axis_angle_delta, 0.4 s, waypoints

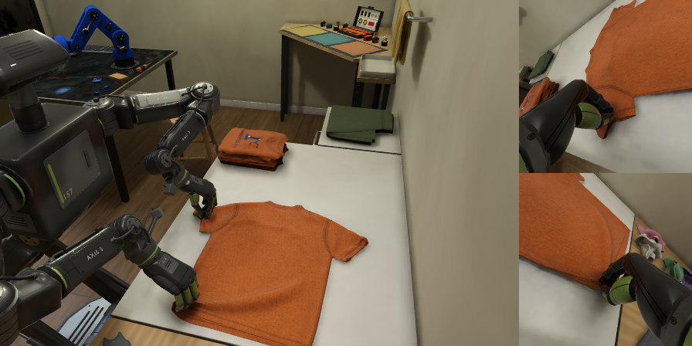R 431 -137 26, 0 1 -100, 100 -3 0, 0, tips 16 44 121, 21 58 125, 4 56 124, -13 54 121, -28 56 109. L 371 154 31, -1 0 -100, -88 -48 1, 0, tips 15 -39 125, 22 -52 126, 4 -50 126, -13 -47 122, -28 -49 109. Base. Camera 771 -657 776, -22 80 -56, 97 26 -2

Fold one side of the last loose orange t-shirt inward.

right position: 0.0 0.0 0.2; thumb: 0.1 1.3 -0.5; index: -0.1 -1.1 -0.4; middle: 0.1 -0.4 -0.2; ring: 0.0 0.0 0.0; little: 0.0 0.0 0.0
left position: 0.0 0.0 0.3; thumb: 0.2 -2.6 -1.2; index: -0.2 1.7 -0.7; middle: 0.1 0.6 -0.4; ring: 0.0 0.0 0.0
base: 0.0 0.0 0.0
